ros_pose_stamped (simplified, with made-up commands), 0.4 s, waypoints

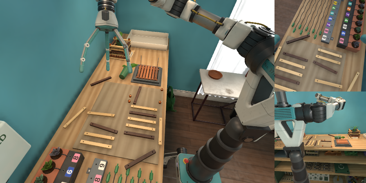R 613 -37 375, -6 57 -82, 96 -21 -21, 175, tips 0 -96 200, 83 48 200, -83 48 200. Base. Camera 461 407 721, 5 -70 -71, -99 -10 3
pose: {position: {x: 0.6131, y: -0.0369, z: 0.3750}, orientation: {x: -0.761, y: -0.576, z: -0.155, w: 0.255}}
gripper: {position: 0.1749}
thumb: {thumb_x: 0.0000, thumb_y: -0.0962, thumb_z: 0.1996}
index: {index_x: 0.0832, index_y: 0.0480, index_z: 0.1996}
middle: {middle_x: -0.0832, middle_y: 0.0480, middle_z: 0.1996}
base: {forward: 0.0000, left: 0.0000, turn_left: 0.000}

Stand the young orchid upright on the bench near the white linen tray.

pose: {position: {x: 0.6436, y: -0.2534, z: 0.3017}, orientation: {x: -0.922, y: -0.206, z: -0.100, w: 0.311}}
base: {forward: -0.0001, left: 0.0001, turn_left: 0.000}
